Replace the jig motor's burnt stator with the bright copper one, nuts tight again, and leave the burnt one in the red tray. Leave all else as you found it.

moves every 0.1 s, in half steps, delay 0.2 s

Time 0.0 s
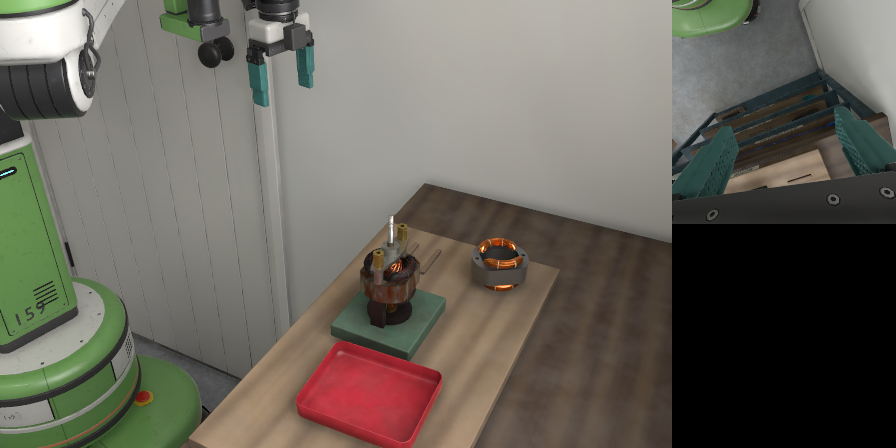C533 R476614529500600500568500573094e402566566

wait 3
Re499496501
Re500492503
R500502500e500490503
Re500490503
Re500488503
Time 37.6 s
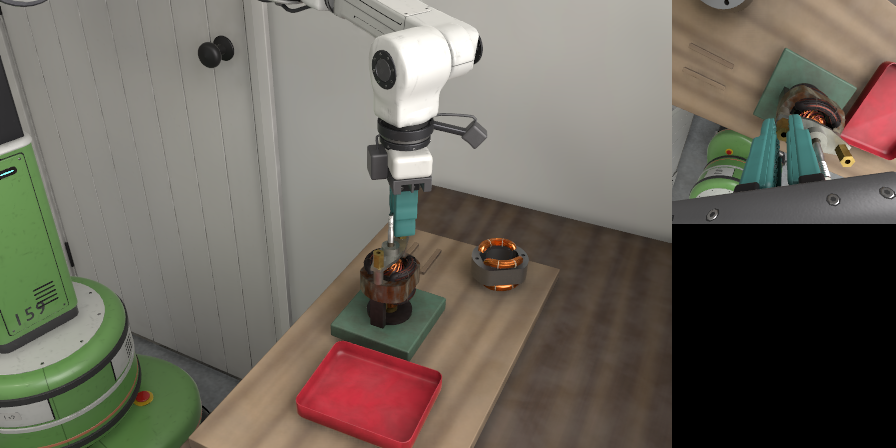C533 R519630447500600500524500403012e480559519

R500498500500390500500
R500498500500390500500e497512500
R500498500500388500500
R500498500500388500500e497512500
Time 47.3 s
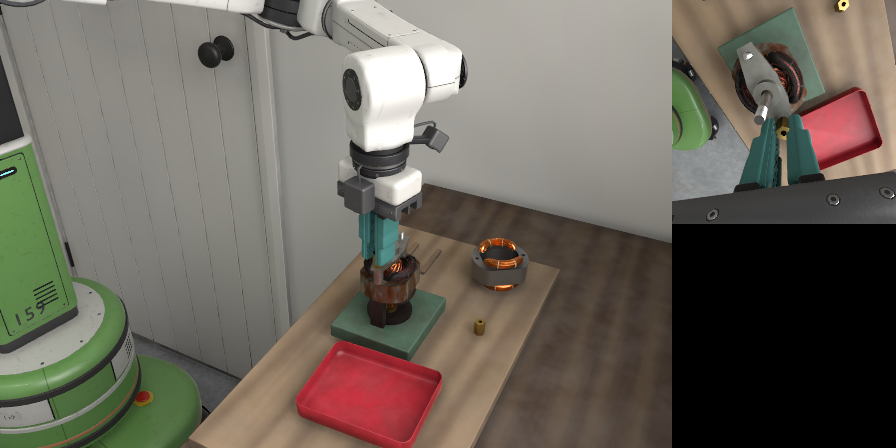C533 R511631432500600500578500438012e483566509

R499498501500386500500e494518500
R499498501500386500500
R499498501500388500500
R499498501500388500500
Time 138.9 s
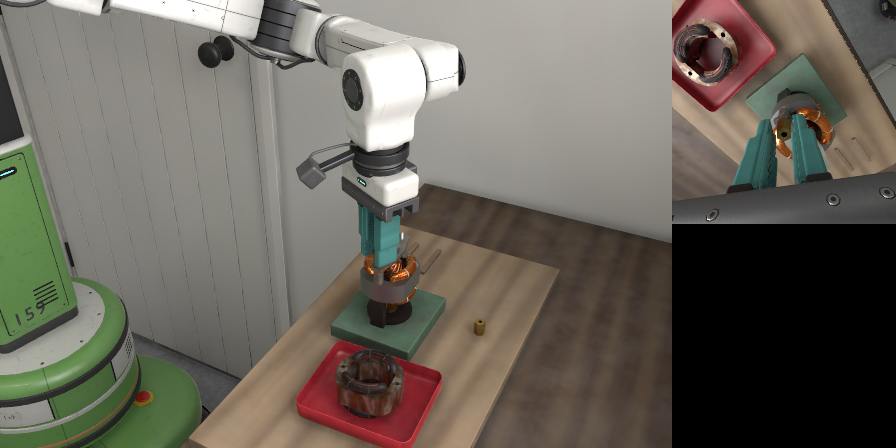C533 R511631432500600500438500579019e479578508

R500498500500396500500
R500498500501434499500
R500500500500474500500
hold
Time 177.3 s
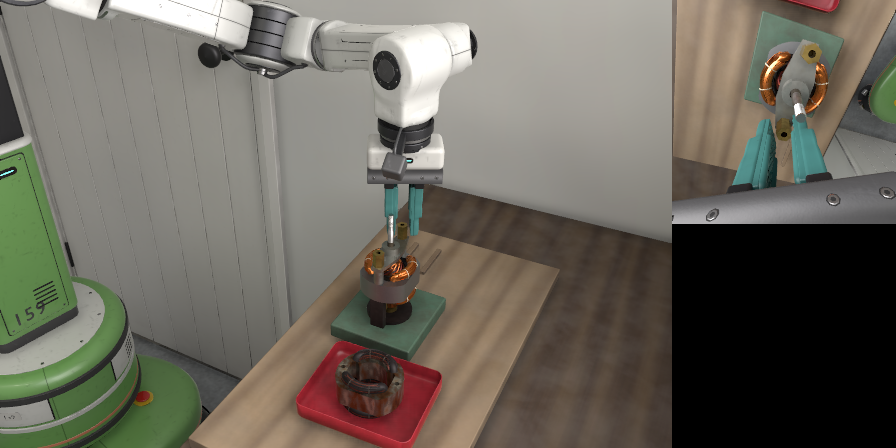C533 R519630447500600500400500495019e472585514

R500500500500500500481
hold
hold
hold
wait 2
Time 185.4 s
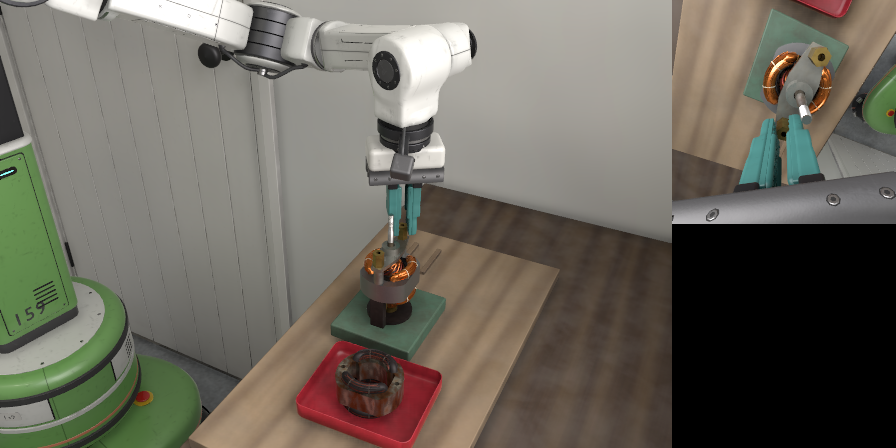C533 R519631447500600500400500499012e473584515

R500498500500610500500e509468510
R500498500500612500500
R500498500500612500500e508470509
R500498500499610499500
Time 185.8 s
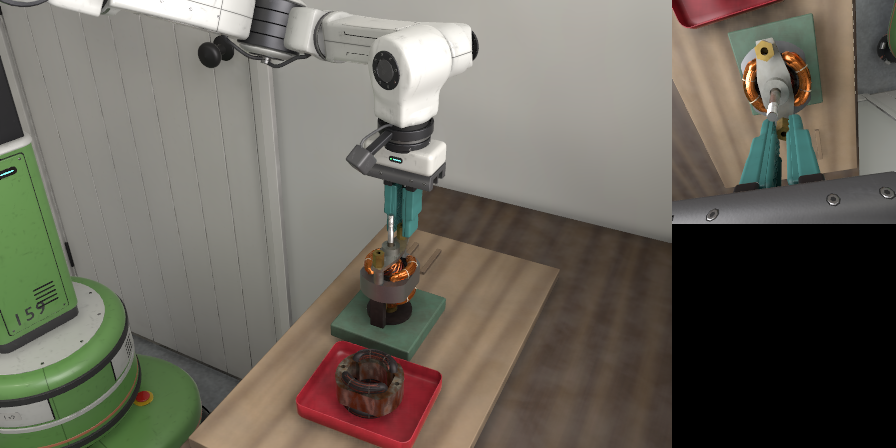C533 R519631447500600500426500568012e475578517

R500498500499610499500
R500498500500612500500e508472506
R500498500501612499500
R500498500501612499500
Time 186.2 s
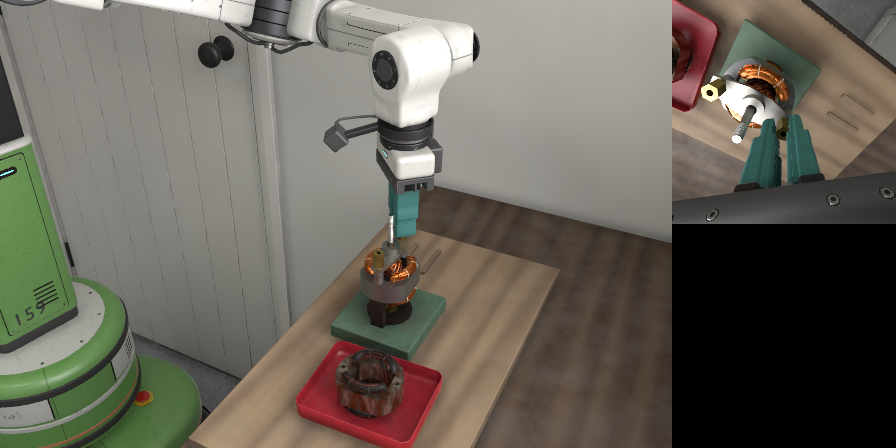C533 R519631447500600499488501599012e476574518

R500498500500610500500e507478502
R500498500500610500500
R500498500500612500500e505476503
R500498500500612500500
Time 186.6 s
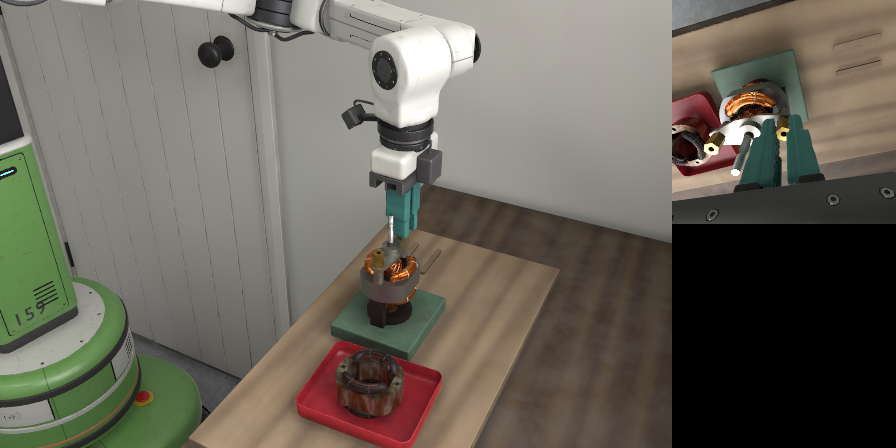C533 R520631447500600500570500571012e478568518

R500498500499612499500
R500498500499610499500e506480500
R500498500500610500500
R500498500501612499500
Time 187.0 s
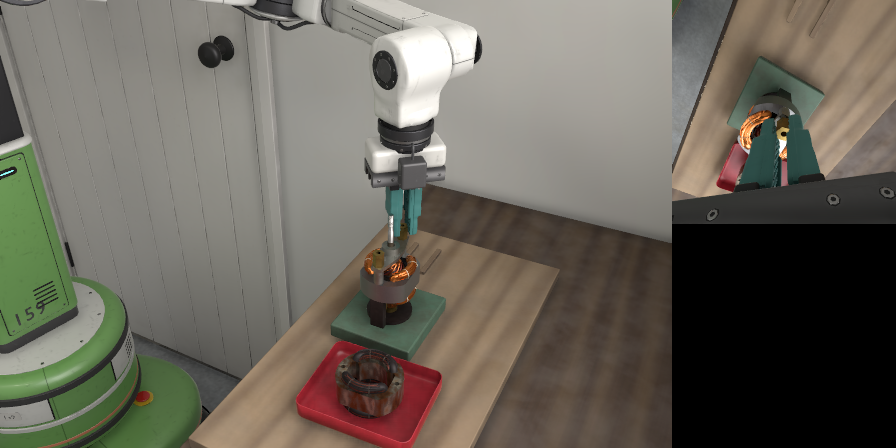C533 R519631447500600500600500508012e478565519

R500498500499612499500e503484503
R500498500500612500500
R500500500500610500500
R500498500500610500500e503484500
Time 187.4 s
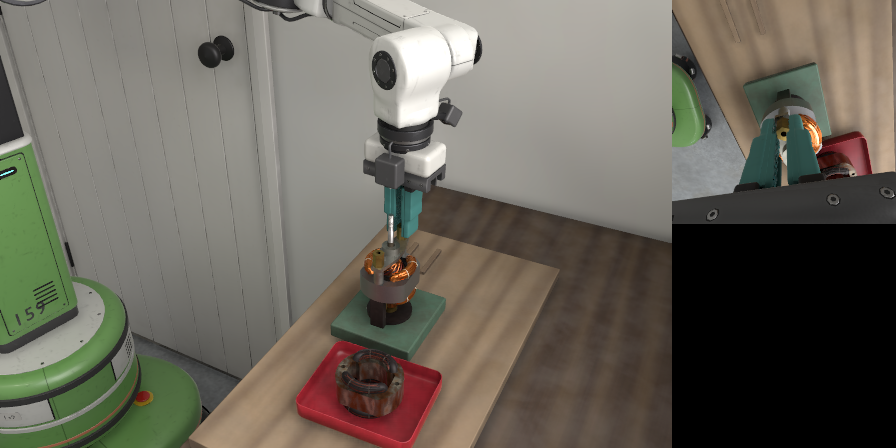C533 R519631447500600500575500434012e479562519

R500498500499612499500
R500498500499612499500
R500500500500604500510e503488500
R500498500500566500507
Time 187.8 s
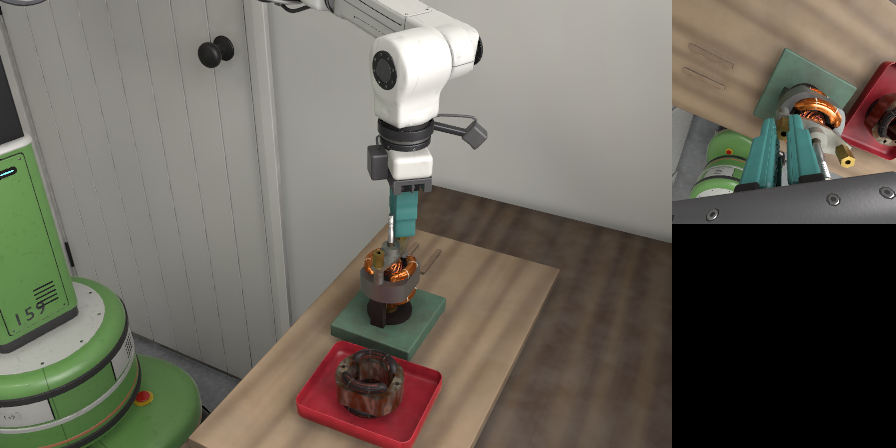C533 R519631447500600500494500400012e480558519

R500498500500526500500
hold
hold
hold
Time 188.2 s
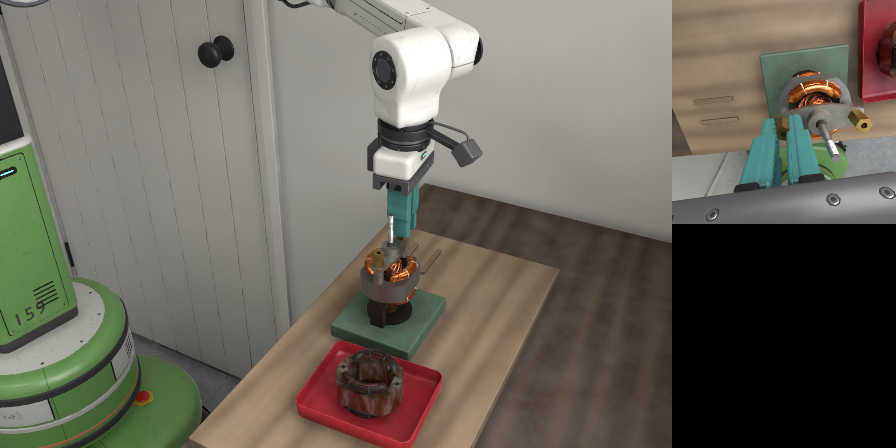C533 R520631447500600500455500411019e480557518

hold
hold
R499500501500454500500
R500500500500410500500
R500500500500390500500e496510504
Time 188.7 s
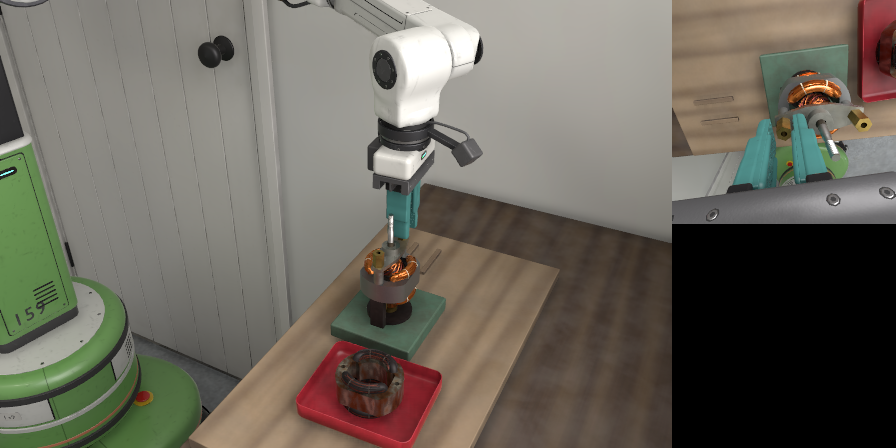C533 R520631447500600500458500409019e480557518

R500500500500390500500
R499500501500388500500
R499500499500388500500e499510499
R499498499500390500500
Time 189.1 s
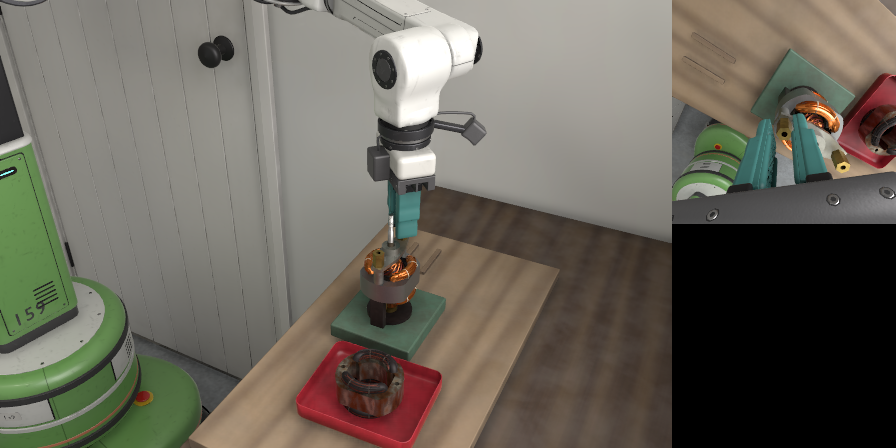C533 R520631447500600500534500406019e480559519

R500498500500390500500
R500500500500388500500e497514500
R500500500500388500500
R499498499500390500500
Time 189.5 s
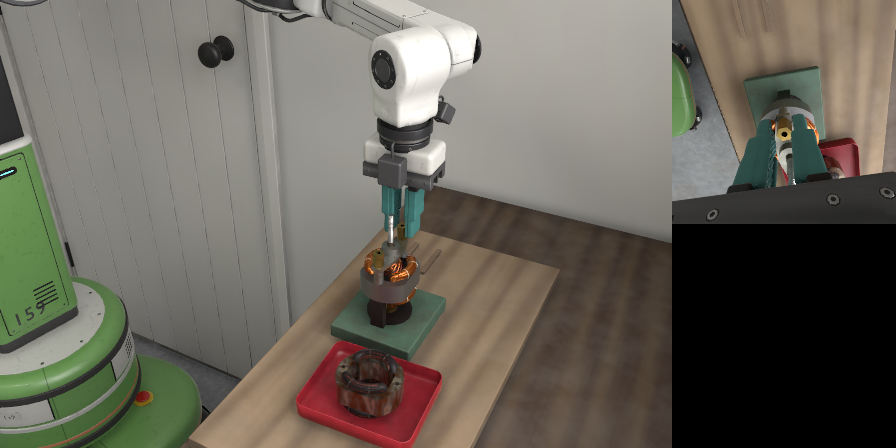C533 R520631447500600499595500470019e479563519

R500498500500390500500e496516498
R500498500500388500500
R500500500500388500500
R497500500500388500500e496516498
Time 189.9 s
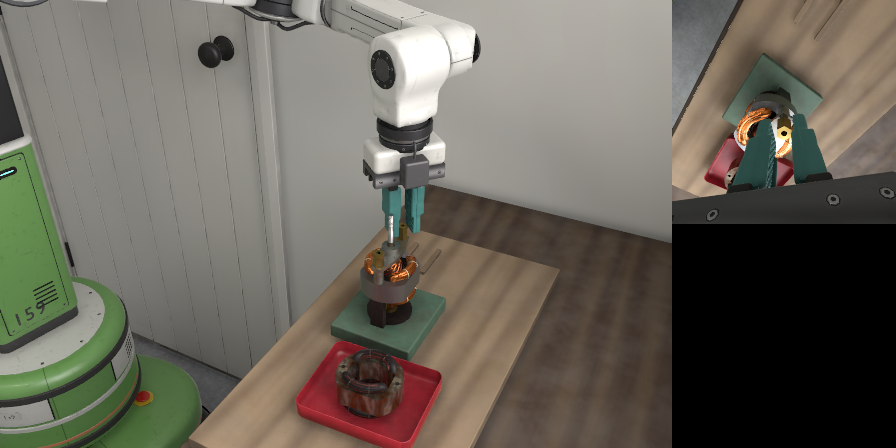C533 R520630447501600500592500538019e478566519

R500500500500390500500
R500500500499390501500
R500500500499388501500e493524495
R499498501500388500500
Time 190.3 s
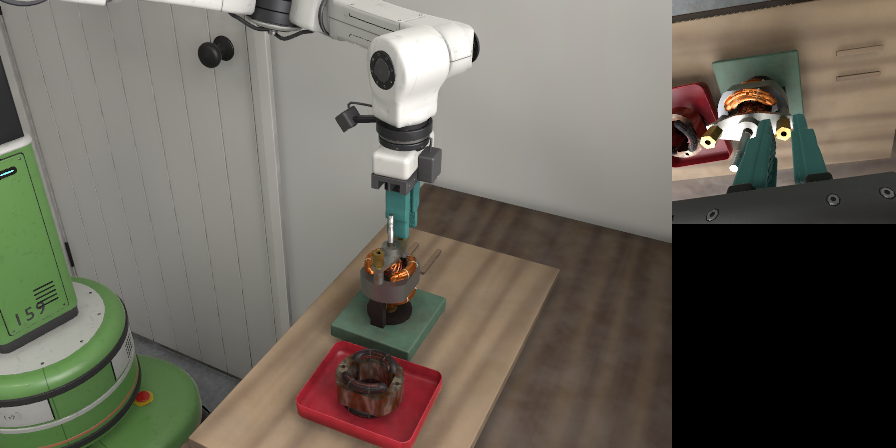C533 R520631447500600500527500596019e477571518

R500498500500390500500
R500500500500390500500e495524494
R500500500500388500500
R499500499500388500500e493524493
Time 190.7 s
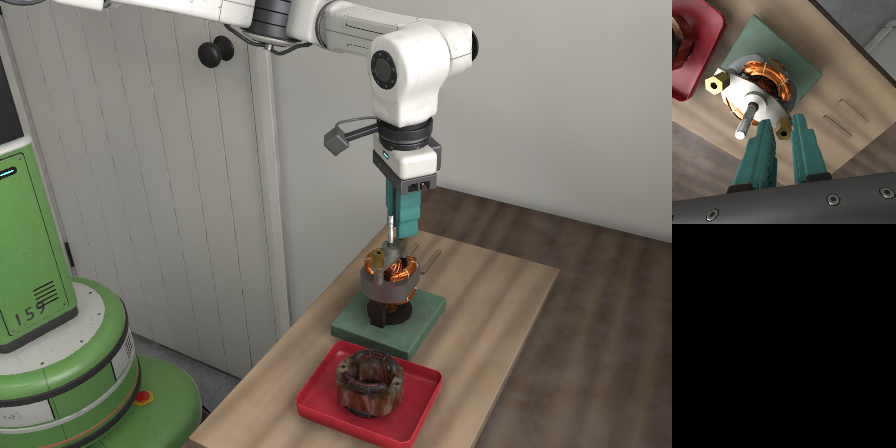C533 R520631447500600500449500586019e475576517

R499500499500390500500
R500498500500390500500e492526491
R500498500500396500500
R500500500500434500500
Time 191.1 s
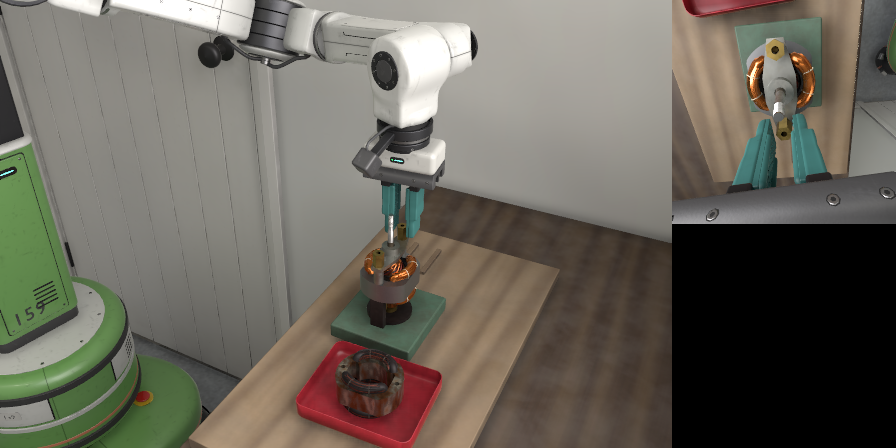C533 R519631447500600500405500533019e474580516

R500500500500474500500
hold
R499500501500500500481
hold
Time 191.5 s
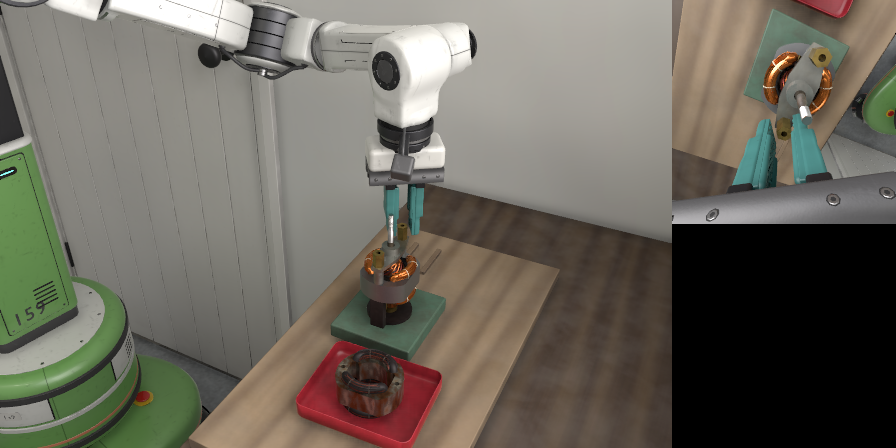C533 R520630447500600500400500493019e473585514

hold
R500498500
hold
hold
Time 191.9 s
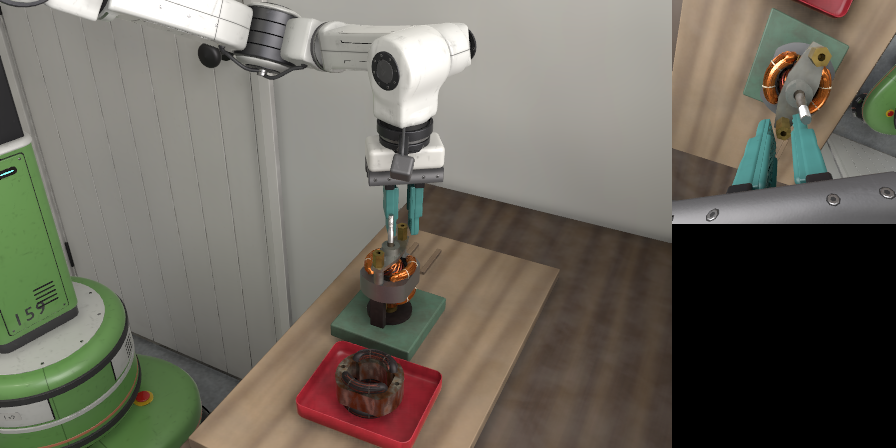C533 R519631447500600500400500493019e473585514

hold
hold
R500498500500508500500
R500498500500542500500e505484506
R500498500500580500500
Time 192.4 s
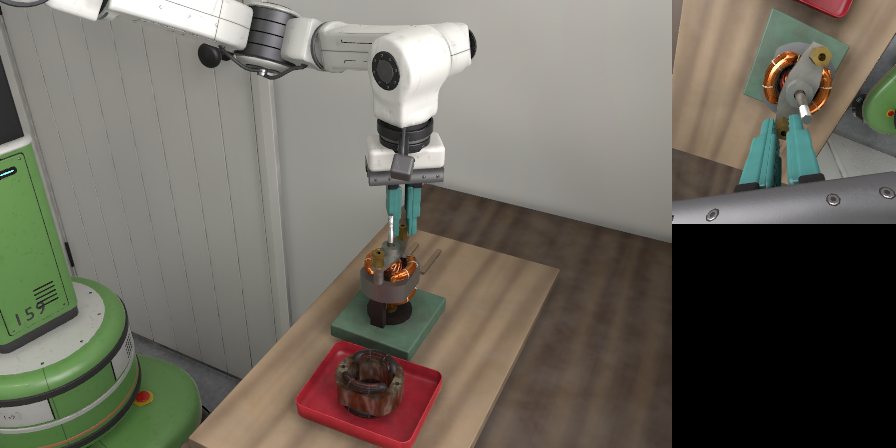C533 R519631447500600500400500493012e473585514

R500498500500600500500e509470510
R500498500500604500500
R499498499500606500500e508472509
R499498499500606500500
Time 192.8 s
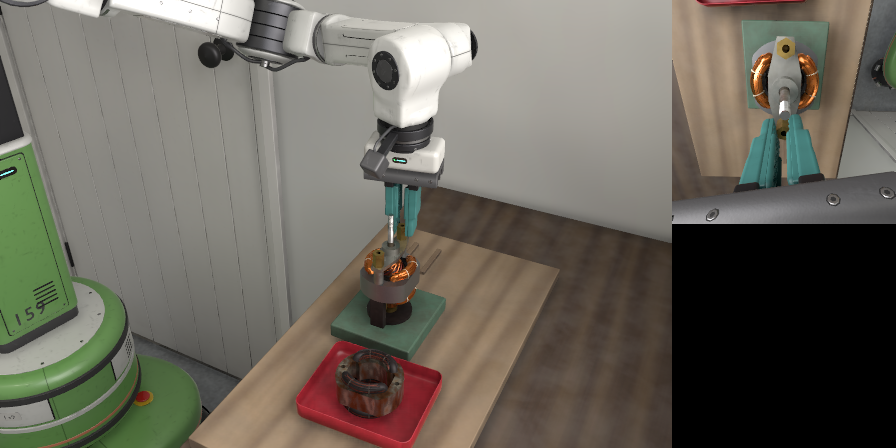C533 R520631447500600500408500540012e474581516

R500498500500606500500e508472506
R500498500500604500500
R499498501500604500500
R499498501500606500500e507476505
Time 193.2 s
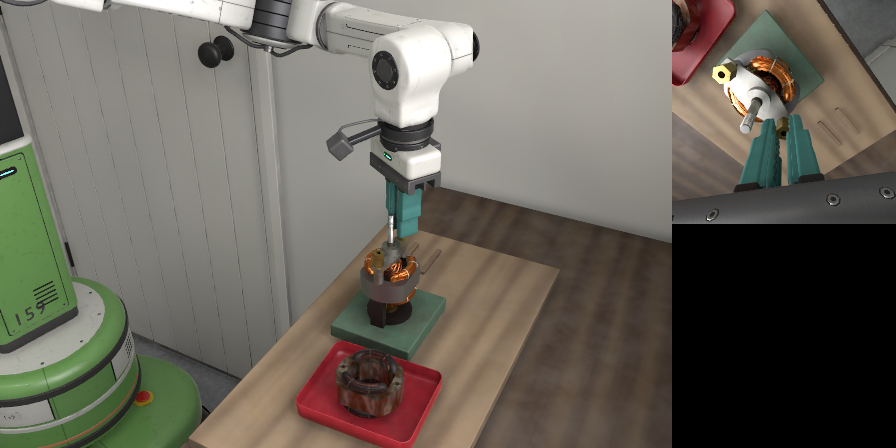C533 R520631447500600500471500596012e476574518

R499498501500606500500
R499498501500604500500e507476505
R499498501501604499500
R499498501501606499500
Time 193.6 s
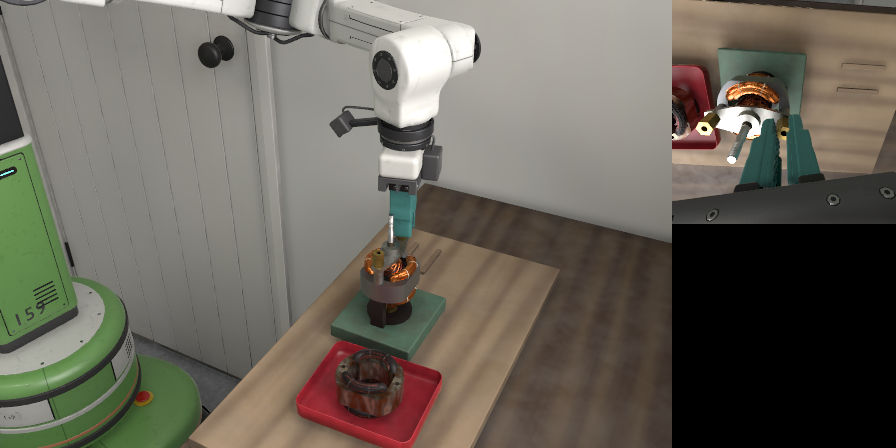C533 R520631447500600500536500593012e477570518

R499498501500606500500e504478504
R499498501500604500500
R499500501500604500500
R499500501501606499500e504482502
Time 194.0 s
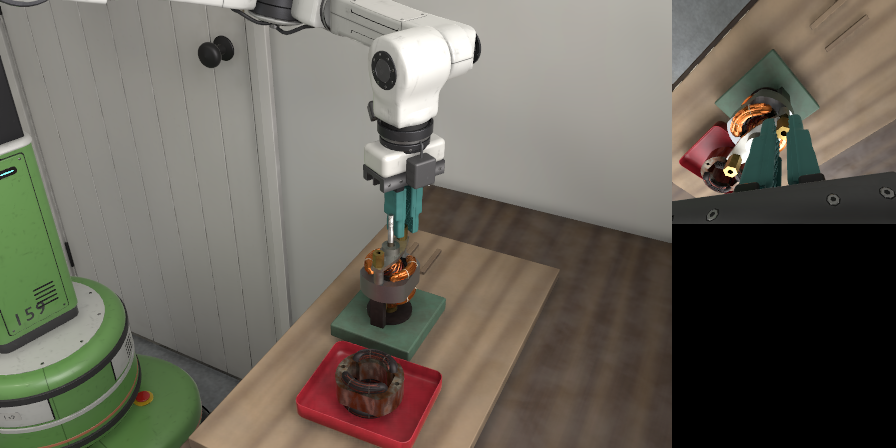C533 R520631447500600499594500534012e478565519

R499500501501606499500
R499498501501606499500
R500498500500604500500e506482498
R500500500500604500500
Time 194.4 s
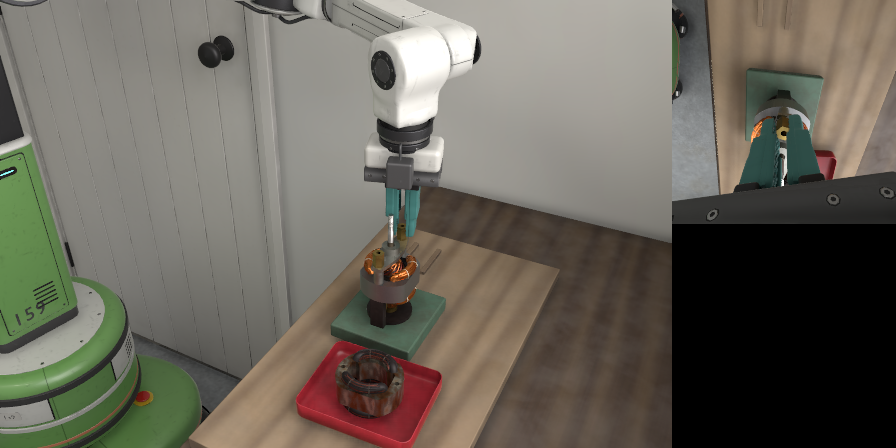C533 R519631447500600500595500468012e479563519

R500500500500606500500
R500498500501606499500e503486500
R500500500501606499500
R500500500500598500500
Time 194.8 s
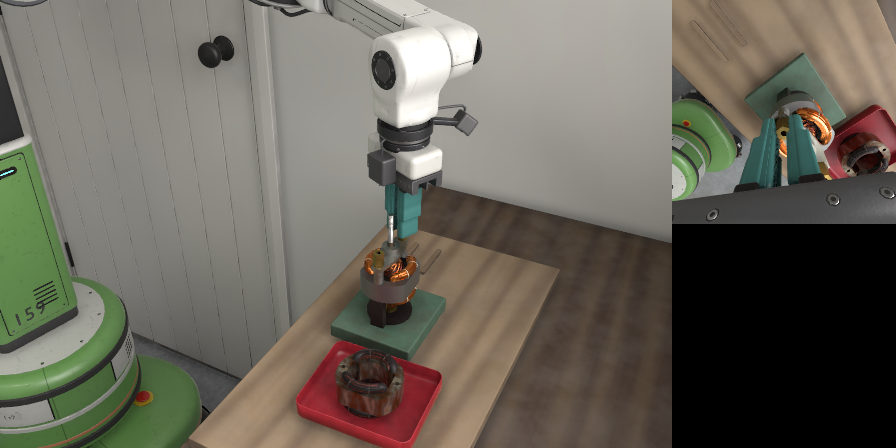C533 R519631447500600500538500408012e480559519

R500500500500564500500
R500498500500526500500
Re501490501
hold
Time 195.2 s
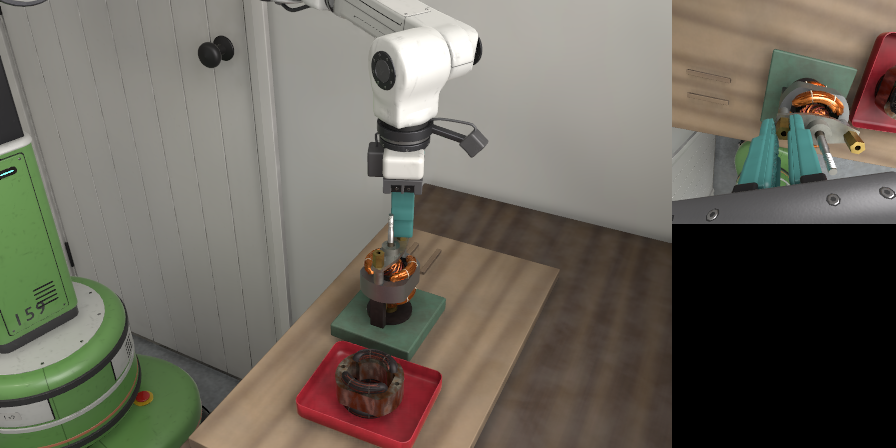C533 R519631447500600500484500401014e480558519

hold
R500498500500500500510
R500498500500500500505
hold
hold
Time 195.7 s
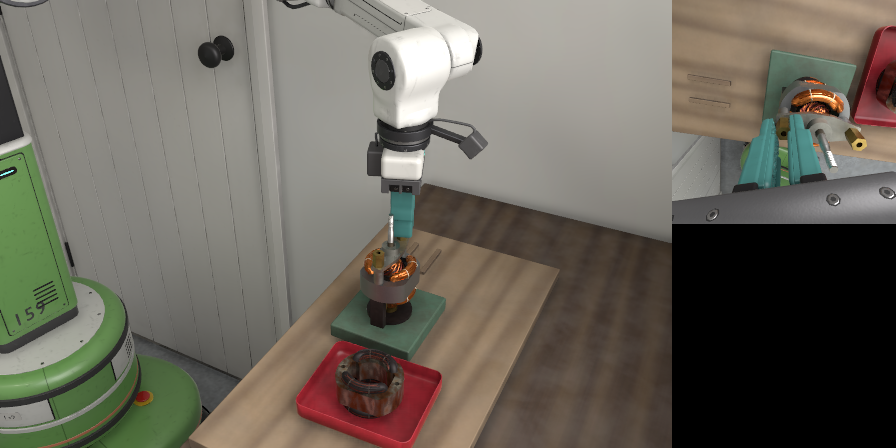C533 R519631447500600500483500401014e480557518

hold
hold
hold
hold
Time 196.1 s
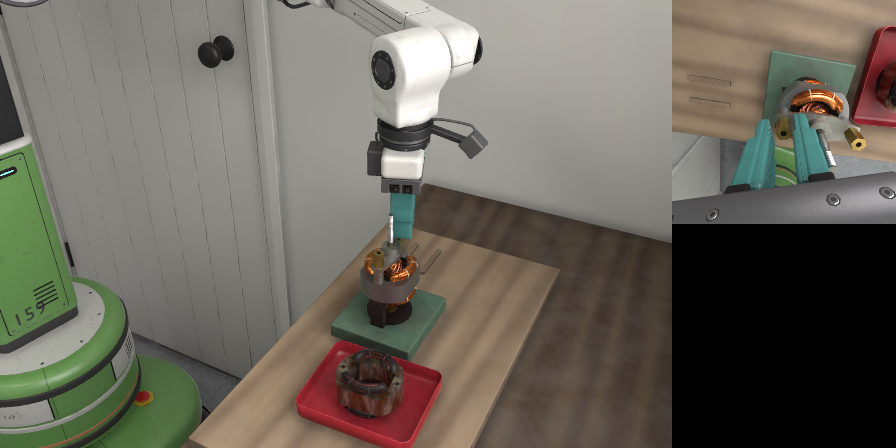C533 R520631447500600500483500401019e480557518

R500476500e497498505
R499448501500502500540e494500511
R496426501500502500540e495496510
R490420504500500500540e495488512
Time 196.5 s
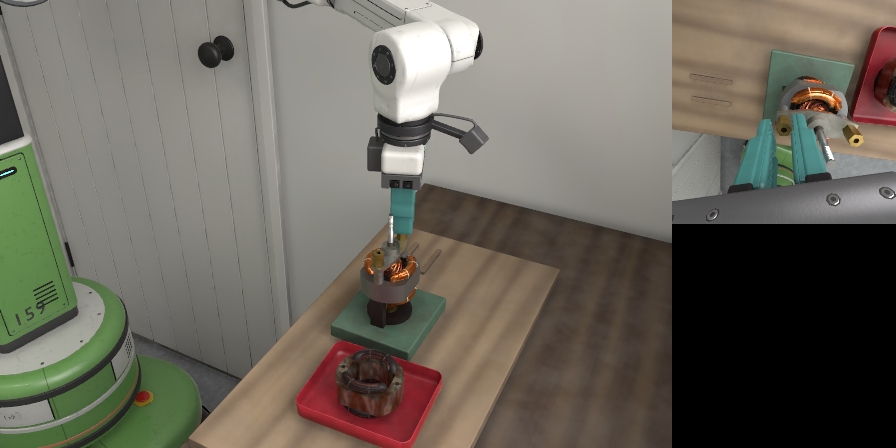C533 R520625447500600500483500402019e480557519

R480420510500500500540e490492519
R471424518500500500540e487496522
R472440517500500500540e487504519
R479456513500500500540
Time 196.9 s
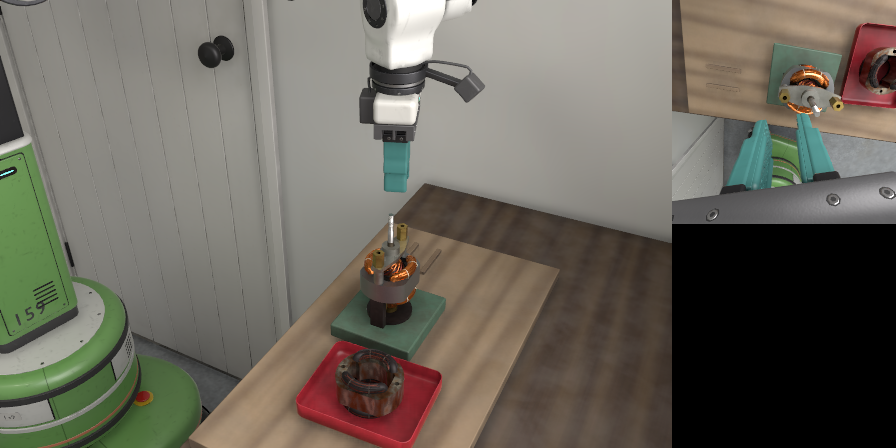C533 R516611449500600500482500402031e479556522

R490478506501500501540
R496492501501500501540
R499500499500500500532
hold
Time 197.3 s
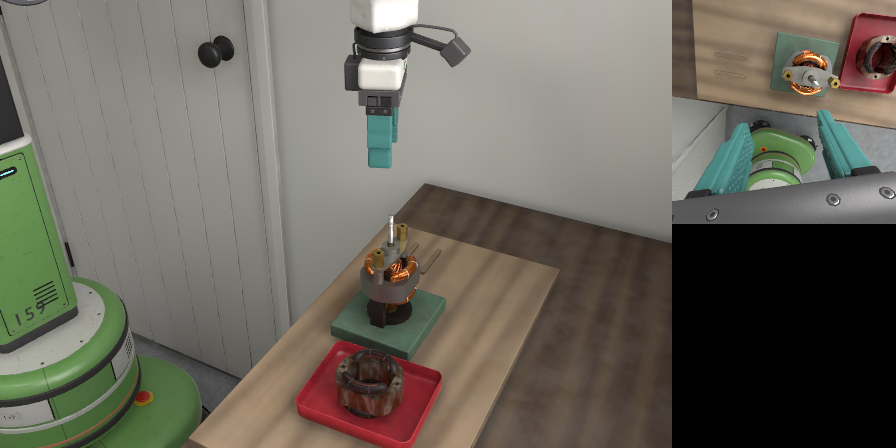C533 R513603451500600500483500402071e477555525

hold
hold
hold
hold
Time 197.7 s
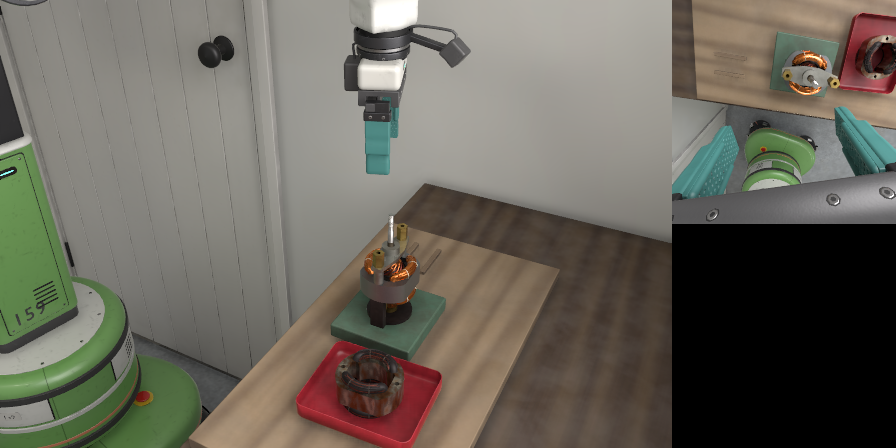C533 R513603451501600500483500402094e477555525

hold
hold
hold
hold
